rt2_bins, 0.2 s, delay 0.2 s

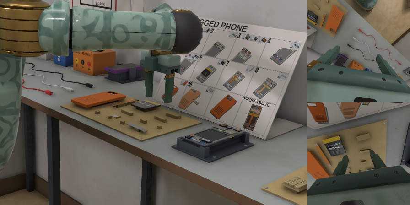R 553 -167 64, -1 0 -100, 0 -100 0, 64. L 486 241 307, 0 0 -100, -40 92 0, 110. Camera -375 -1072 429, 68 68 -29, 71 -70 4

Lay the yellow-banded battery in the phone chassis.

0 134 145 117 128 128 130 106 128 128 128 128 128 128 0
